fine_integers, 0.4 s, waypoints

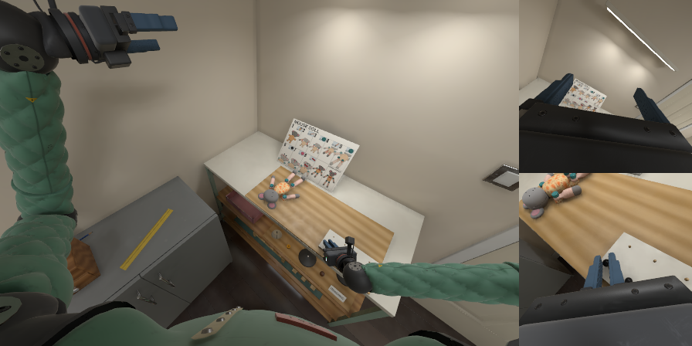R 470 -272 856, 77 13 -62, 16 -99 0, 13. L 579 246 1558, 76 -64 -7, -58 -73 37, 110. Base. Camera 140 5 1619, 69 5 -72, 7 -100 0
46958,-27194,85606,-27566,-2298,-13339,1272,57895,24584,155823,18719,-2970,15134,11000,0,0,0

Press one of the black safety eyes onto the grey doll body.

54845,-17722,89407,-27569,-2308,-13351,29,58003,24675,155765,18712,-2975,15142,11000,-1,-1,-2
